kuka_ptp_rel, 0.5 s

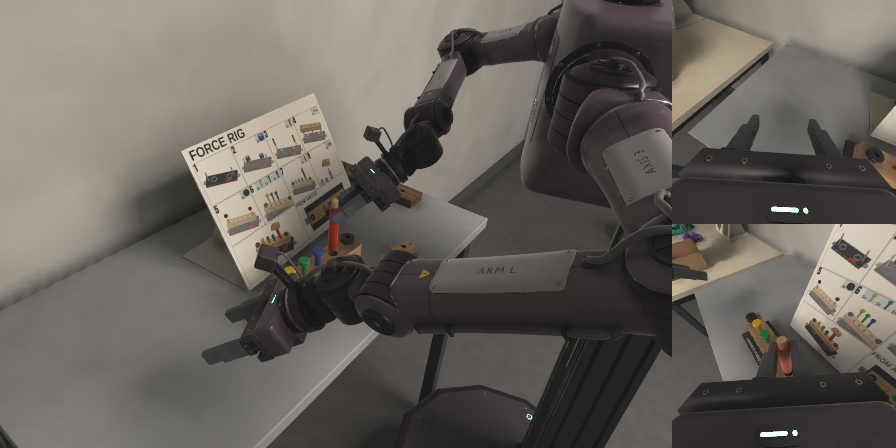R joints 68 32 -103 119 -8 -49 -95, 442 100 165, 60 56 -57, 68 -73 0, 17. L joints 88 105 -125 122 2 -28 -94, 467 447 160, 80 14 -58, 17 -99 0, 70. Torso joints 782. Base. Camera 165 864 684, 28 -78 -55, -93 -37 5

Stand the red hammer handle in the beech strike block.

R: PTP_REL {A1 -0.09, A2 -0.08, A3 -0.25, A4 -0.19, A5 0.46, A6 0.07, A7 -0.30}
R: GRIP(0.4)
